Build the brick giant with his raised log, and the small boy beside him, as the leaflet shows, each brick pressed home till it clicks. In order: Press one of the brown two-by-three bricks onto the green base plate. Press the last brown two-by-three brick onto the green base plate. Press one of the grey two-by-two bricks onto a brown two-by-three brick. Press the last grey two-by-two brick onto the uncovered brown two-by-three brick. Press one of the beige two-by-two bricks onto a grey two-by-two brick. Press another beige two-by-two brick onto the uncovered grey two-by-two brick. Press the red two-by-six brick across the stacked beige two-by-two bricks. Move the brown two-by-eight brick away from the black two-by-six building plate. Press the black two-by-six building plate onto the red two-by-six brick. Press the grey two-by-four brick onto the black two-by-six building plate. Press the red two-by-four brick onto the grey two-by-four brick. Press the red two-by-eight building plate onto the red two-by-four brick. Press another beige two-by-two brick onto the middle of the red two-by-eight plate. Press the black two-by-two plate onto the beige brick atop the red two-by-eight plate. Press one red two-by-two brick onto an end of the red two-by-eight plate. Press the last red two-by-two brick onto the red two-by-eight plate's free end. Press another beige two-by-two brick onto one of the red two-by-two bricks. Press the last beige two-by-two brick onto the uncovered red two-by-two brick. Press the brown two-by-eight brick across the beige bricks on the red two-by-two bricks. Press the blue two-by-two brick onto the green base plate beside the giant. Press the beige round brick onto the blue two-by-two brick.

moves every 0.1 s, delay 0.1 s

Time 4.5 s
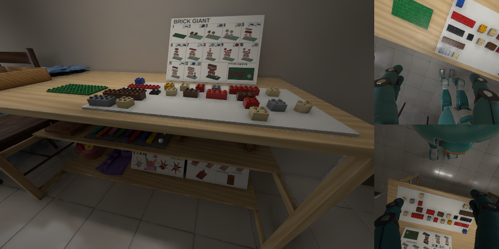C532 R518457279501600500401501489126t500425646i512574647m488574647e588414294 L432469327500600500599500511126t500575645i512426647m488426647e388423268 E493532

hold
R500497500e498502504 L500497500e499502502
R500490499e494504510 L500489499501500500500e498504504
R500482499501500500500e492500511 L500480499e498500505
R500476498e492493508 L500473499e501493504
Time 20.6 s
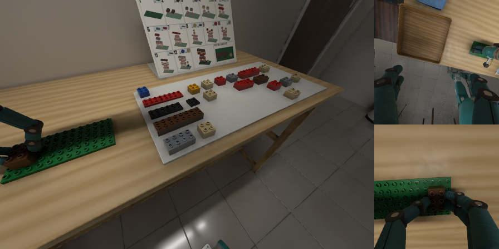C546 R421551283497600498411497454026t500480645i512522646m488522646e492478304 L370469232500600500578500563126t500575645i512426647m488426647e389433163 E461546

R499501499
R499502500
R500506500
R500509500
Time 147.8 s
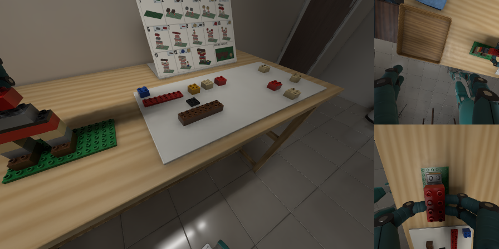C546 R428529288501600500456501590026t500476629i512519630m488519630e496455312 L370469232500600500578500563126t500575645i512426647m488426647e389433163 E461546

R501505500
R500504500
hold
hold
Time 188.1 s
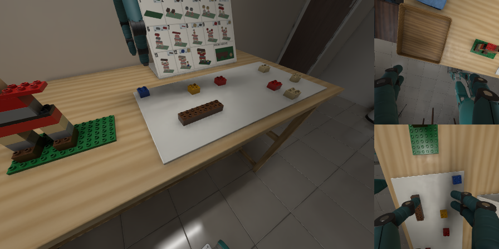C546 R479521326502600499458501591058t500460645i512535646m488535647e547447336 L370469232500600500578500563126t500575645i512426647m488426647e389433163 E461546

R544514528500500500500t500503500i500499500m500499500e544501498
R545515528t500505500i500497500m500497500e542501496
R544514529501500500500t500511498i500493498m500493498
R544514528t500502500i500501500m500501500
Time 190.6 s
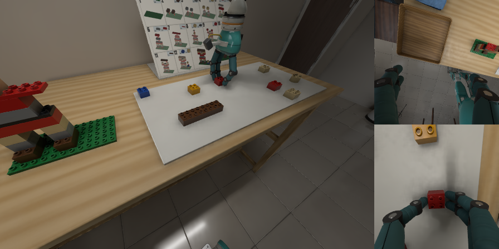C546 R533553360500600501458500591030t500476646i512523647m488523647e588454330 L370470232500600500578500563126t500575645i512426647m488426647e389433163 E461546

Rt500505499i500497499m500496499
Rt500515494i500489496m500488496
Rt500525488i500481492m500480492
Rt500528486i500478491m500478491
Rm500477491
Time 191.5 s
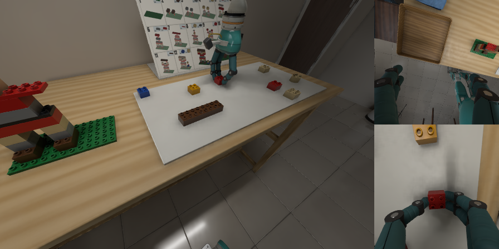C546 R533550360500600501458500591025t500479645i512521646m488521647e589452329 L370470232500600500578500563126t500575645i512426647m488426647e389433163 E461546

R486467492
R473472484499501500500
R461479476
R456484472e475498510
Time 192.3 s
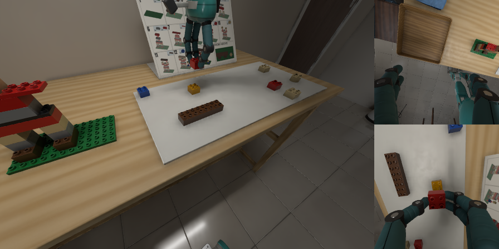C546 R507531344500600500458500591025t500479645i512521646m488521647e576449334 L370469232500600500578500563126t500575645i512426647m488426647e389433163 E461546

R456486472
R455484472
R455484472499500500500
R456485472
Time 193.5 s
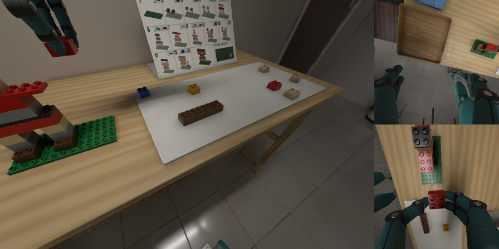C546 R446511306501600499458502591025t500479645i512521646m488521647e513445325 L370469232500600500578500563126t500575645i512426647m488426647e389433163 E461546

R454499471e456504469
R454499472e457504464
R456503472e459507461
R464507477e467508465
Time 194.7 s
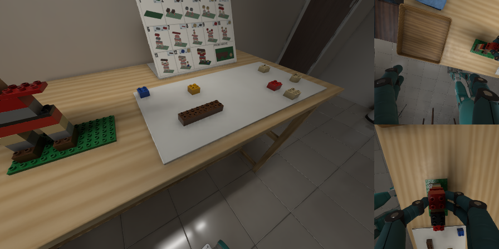C546 R415518287501600498458502591025t500479645i512521646m488521647e488453301 L370469232500600500578500563126t500575645i512426647m488426647e389433163 E461546

hold
R501503499501500500500
R502506499502500500500
R501507499
R500505500
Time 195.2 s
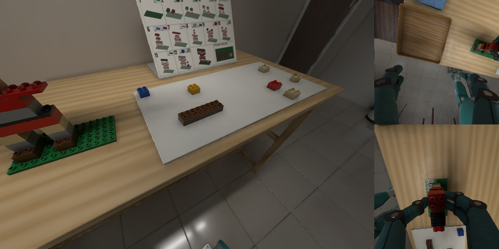C546 R416520287501600500458500591025t500479645i512521646m488521647e488453301 L370469232500600500578500563126t500575645i512426647m488426647e389433163 E461546

R500503500
R500502500
hold
hold
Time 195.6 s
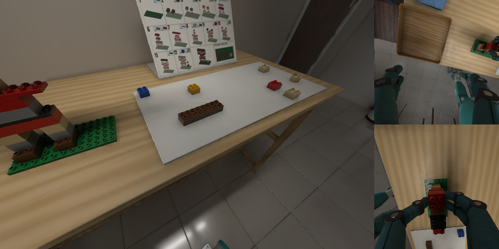C546 R416521287500600500458500591025t500479645i512521646m488521647e488454301 L370469232500600500578500563126t500575645i512426647m488426647e389433163 E461546

R501500500
R501499500
R501500500
R500502500
R500504500
R500507500
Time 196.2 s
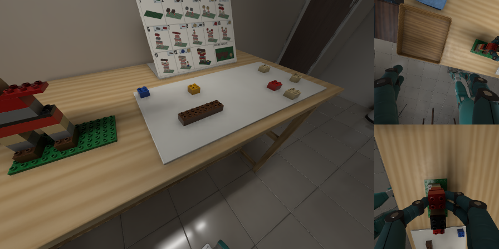C546 R416521287500600500458500591025t500479645i512521646m488521647e488454302 L370469232500600500578500563126t500575645i512426647m488426647e389433163 E461546

R501509500
R501509501t500526488i500477491m500476490
R501507501
hold
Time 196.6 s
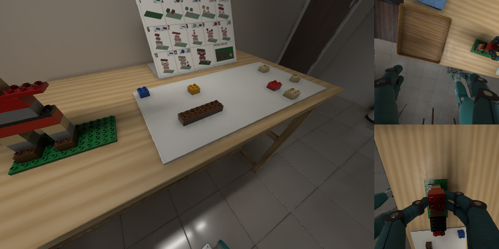C546 R416522287500600500458500591025t500479645i512521646m488521646e488454302 L370469232500600500578500563126t500575645i512426647m488426647e389433163 E461546

hold
R500503500t500514495i500488496m500488496
R500500500t500501500i500500501m500500501
R500499500t500499500i500501500m500501500
R500498500t500498500i500502500m500502500
R501490500t500497499i500503499m500503499
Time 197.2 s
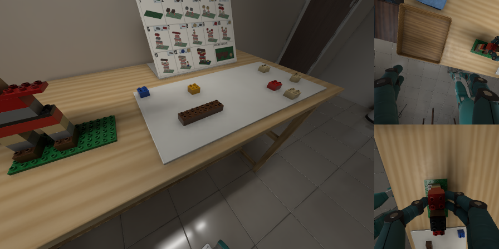C546 R416521287501600500458500591030t500477645i512523647m488523647e488454302 L370469232500600500578500563126t500575645i512426647m488426647e389433163 E461546

R503482501t500492500i500508500m500508500
R515481506t500490500i500510500m500510500
R528485511500499499500e523484527
R539491516e532485534
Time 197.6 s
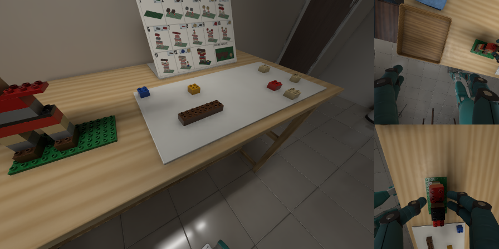C546 R419515288500600500458500591043t500470645i512529646m488529647e491451305 L370469232500600500578500563126t500575645i512426647m488426647e389433163 E461546

R546497518
R549500520
R549502520499499500500
R548504520
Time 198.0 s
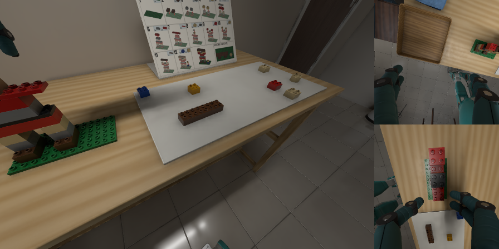C546 R438513296500600501457499590051t500466645i512534646m488534647e507446320 L370469232500600500578500563126t500575645i512426647m488426647e389433163 E461546

R548506519e544496522
R548508519500499499500
R548509519
R549510519
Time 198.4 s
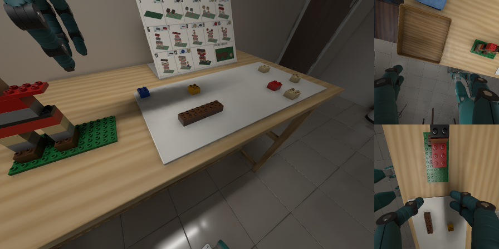C546 R459515304500600501456499590051t500466645i512534646m488534647e527445331 L370469232500600500578500563126t500575645i512426647m488426647e389433163 E461546

R548509520
R548509520500499499500
R548510519e549498503
R548510519e551497500
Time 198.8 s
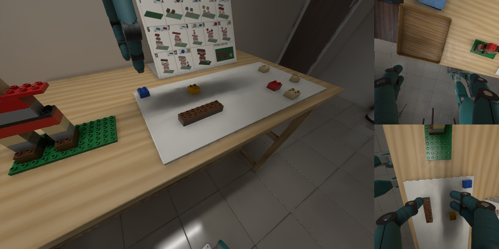C546 R481519312500600501455500589051t500466645i512534646m488534647e549446336 L370470232500600500578500563126t500575645i512426647m488426647e389433163 E461546

R548510519e551498496
R549510520500499500500e552498492
R548508520500499500500e550496488
R549510519e547497485
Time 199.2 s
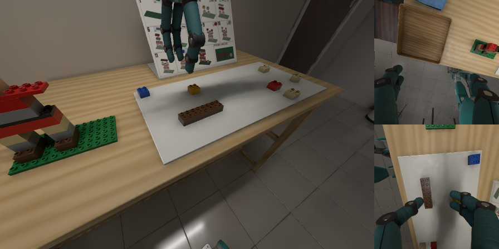C546 R502523321500600501454499589051t500466645i512534646m488534647e572445334 L370469232500600500578500563126t500575645i512426647m488426647e389433163 E461546

R548509520500499500500e546494481
R548510519
R549509519
R549510519500499499500
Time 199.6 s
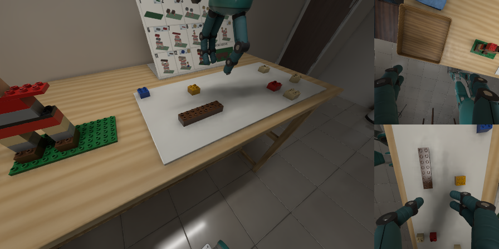C546 R524528329500600500453500588051t500466645i512534646m488534647e593443326 L370470232500600500578500563126t500575645i512426647m488426647e389433162 E461546

R548509520
R548510519
R549510519
R549509519500499500500
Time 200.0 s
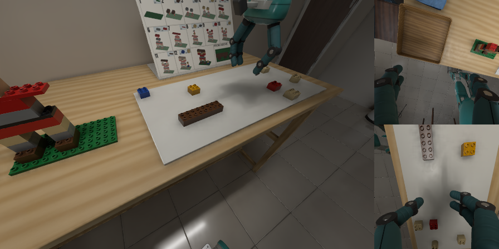C546 R545532337500600500453500588051t500466645i512534646m488534647e607440316 L370470232500600500578500563126t500575645i512426647m488426647e389433163 E461546

R549509519
R549509519
R547509519501499500500
R540511516
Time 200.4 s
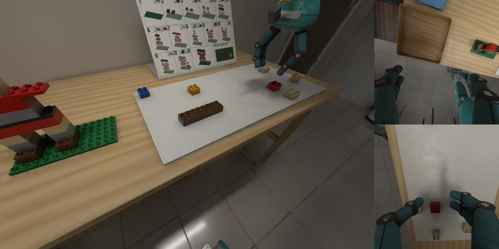C546 R566536346500600500452500588051t500466645i512534646m488534647e614436307 L370470232500600500578500563126t500575645i512426647m488426647e389433163 E461546

R530514512
R518515507500500499500
R507513503
R502508500
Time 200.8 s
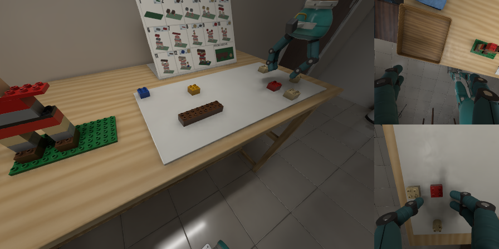C546 R580542351500600500451500587051t500466645i512534646m488534647e615436306 L370470232500600500578500563126t500575645i512426647m488426647e389433163 E461546

hold
hold
hold
R497510500t500504500i500495500m500495500
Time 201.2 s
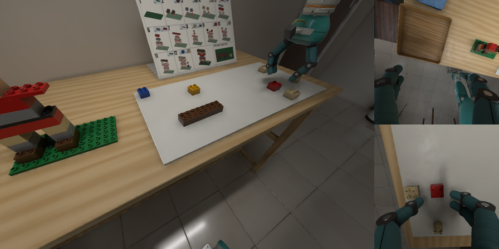C546 R580544351501600500451500587051t500466645i512534646m488534647e615437307 L370470232500600500578500563126t500575645i512426647m488426647e389433163 E461546

R495519500
R497520500t500504501m500495500
R499516500t500504500i500495500m500495500
R500510500t500504500m500495500
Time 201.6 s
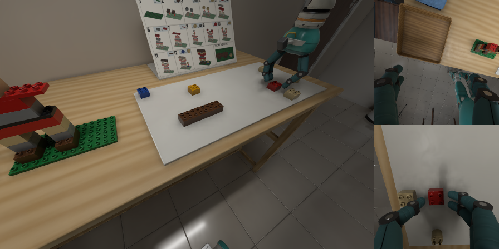C546 R579551351501600500451500587043t500470645i512529646m488529647e613439310 L370470232500600500578500563126t500575645i512426647m488426647e389433163 E461546

R500505500t500505500i500496500m500495500
R500502500t500504500i500496500m500495500
Rt500504500i500496500m500495500
Rt500504500i500496500m500495500
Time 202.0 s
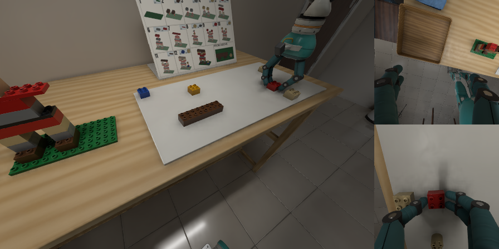C546 R579553351501600500451500587031t500475645i512524646m488523647e612441312 L370470232500600500578500563126t500575645i512426647m488426647e389433163 E461546

Rt500499500i500496500m500499500
Rt500499500i500499500
Rt500511497i500493498m500492497
Rt500523491i500486495m500483494
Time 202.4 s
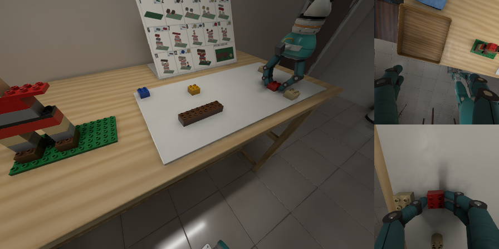C546 R579553351501600500451500587030t500475645i512522646m488522647e612441312 L370470232500600500578500563126t500575645i512426647m488426647e389433163 E461546

Rt500529487i500480492m500478491
R500499500i500479492m500478491
R500491500m500477491
R499481499
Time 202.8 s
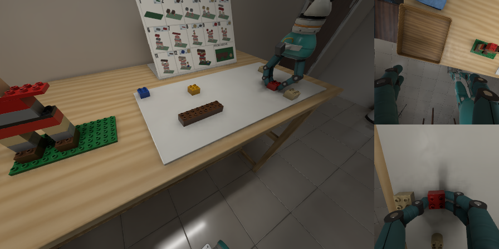C546 R579552351501600500451500587026t500478644i512521646m488521646e612441312 L370470232500600500578500563126t500575645i512426647m488426647e389433163 E461546

R493472497
R483468494500501500500
R469474489
R457483483
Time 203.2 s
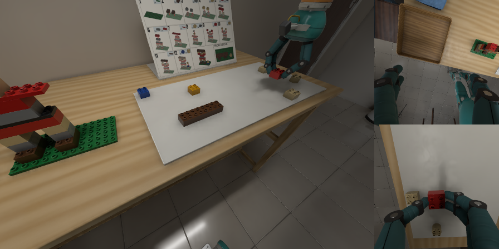C546 R574540349501600501452500588026t500478644i512521646m488521646e614436307 L370470232500600500578500563126t500575645i512426647m488426647e389433163 E461546

R450488481499501500500
R449488481
R449489481
R450489481
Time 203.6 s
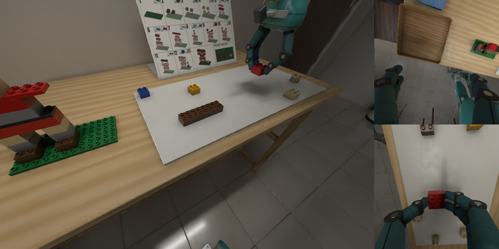C546 R550534340501600500453500588026t500478644i512521646m488521646e609439314 L370470232500600500578500563126t500575645i512426647m488426647e389433163 E461546

R450489481499501501500e474506523 Le501500500
R449489481
R449488481
R450490480499501500500
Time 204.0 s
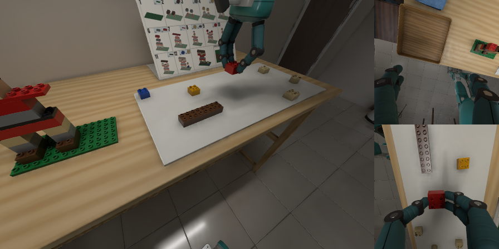C546 R530530333500600500454500589026t500478644i512521646m488521646e600442322 L370470232500600500578500563126t500575645i512426647m488426647e389433162 E461546

R450489481e457505522
R450489481
R450489480500501500500
R450488480
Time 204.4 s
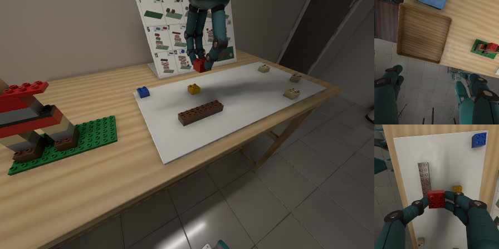C546 R509524324500600499455501589026t500478644i512521646m488521646e581444332 L370470232500600500578500563126t500575645i512426647m488426647e389433163 E461546

R450489481
R450489481499500500500e448500506
R450489480499501500500e448498502
R450489481e448498498
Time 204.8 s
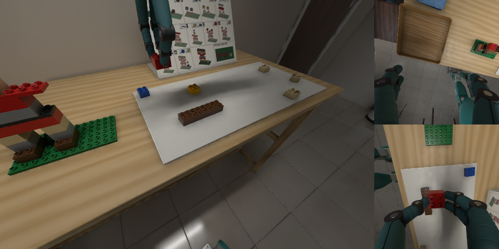C546 R486519316501600499455502590026t500478644i512521646m488521646e558445336 L370469232500600500578500563126t500575645i512426647m488426647e389433163 E461546

R450488481e449498494
R451489481e450498490
R451489481500501501500
R450489480
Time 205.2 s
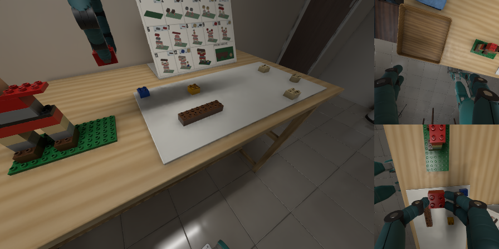C546 R464515308501600499456502590026t500478644i512521646m488521646e535444334 L370469232500600500578500563126t500575645i512426647m488426647e389433163 E461546

R450491480
R452495481500501500500
R461504485
R472513489
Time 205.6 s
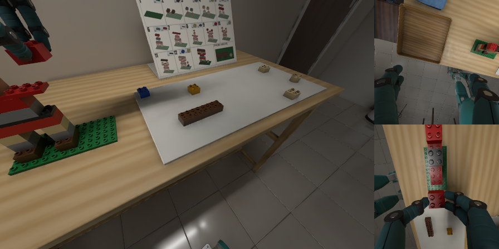C546 R443512299501600498458502591026t500478644i512521646m488521646e514445325 L370470232500600500578500563126t500575645i512426647m488426647e389433163 E461546

R485517495500500501500e486507492
R495515499
R500509501
R500504500
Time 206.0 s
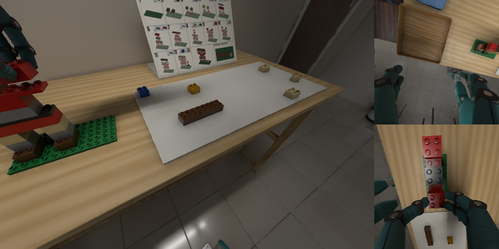C546 R437518297501600498458502591026t500478644i512521646m488521646e507448321 L370469232500600500578500563126t500575645i512426647m488426647e389433163 E461546

hold
hold
hold
R502500499500499502500
R503501499501499504500
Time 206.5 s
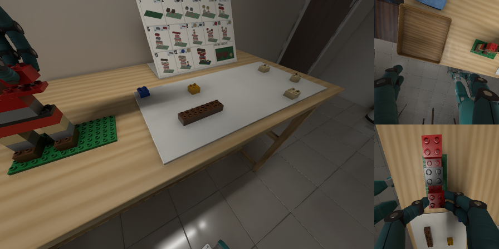C546 R437518297501600498458502591026t500478644i512521646m488521646e507449321 L370469232500600500578500563126t500575645i512426647m488426647e389433163 E461546

R502503500
R501505500
R500504499
hold
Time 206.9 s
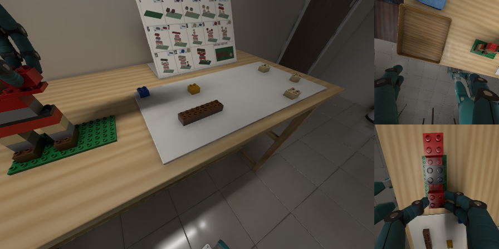C546 R438520297497600499457500590026t500478644i512521646m488521646e508449322 L370469232500600500578500563126t500575645i512426647m488426647e389433163 E461546

R500501500
Ri500478491
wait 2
R500504500
R500507500
